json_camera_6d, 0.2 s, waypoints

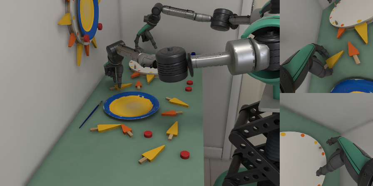R 35 -255 1624, 20 91 36, -84 -3 54, 96, tips 16 -12 123, 23 106 124, 7 106 125, -10 40 66, -21 39 60. L -101 -50 1341, 3 89 45, 26 43 -86, 50, tips 15 -14 125, 24 -80 126, 6 -80 125, -10 -40 66, -22 -39 60. Base. Camera 603, -3 -89 -46
{"right": {"position": [0.035, -0.255, 1.624], "rotation": [-0.501, 0.416, -0.759, -0.841, -0.028, 0.540], "gripper": 0.096, "thumb": [0.016, -0.012, 0.123], "index": [0.023, 0.106, 0.124], "middle": [0.007, 0.106, 0.125], "ring": [-0.010, 0.040, 0.066], "little": [-0.021, 0.039, 0.060]}, "left": {"position": [-0.101, -0.050, 1.341], "rotation": [0.965, -0.146, 0.220, 0.262, 0.429, -0.864], "gripper": 0.050, "thumb": [0.015, -0.014, 0.125], "index": [0.024, -0.080, 0.126], "middle": [0.006, -0.080, 0.125], "ring": [-0.010, -0.040, 0.066], "little": [-0.022, -0.039, 0.060]}, "base": [0.000, 0.000, 0.000]}

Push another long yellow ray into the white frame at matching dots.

{"right": {"position": [0.036, -0.255, 1.624], "rotation": [-0.501, 0.416, -0.759, -0.841, -0.028, 0.540], "gripper": 0.096, "thumb": [0.016, -0.013, 0.123], "index": [0.024, 0.105, 0.124], "middle": [0.007, 0.106, 0.125], "ring": [-0.010, 0.040, 0.065], "little": [-0.021, 0.039, 0.059]}, "left": {"position": [-0.100, -0.035, 1.349], "rotation": [0.965, -0.143, 0.220, 0.261, 0.430, -0.864], "gripper": 0.051, "thumb": [0.015, -0.014, 0.125], "index": [0.024, -0.080, 0.126], "middle": [0.006, -0.080, 0.125], "ring": [-0.010, -0.040, 0.066], "little": [-0.022, -0.039, 0.059]}, "base": [0.000, 0.000, 0.000]}
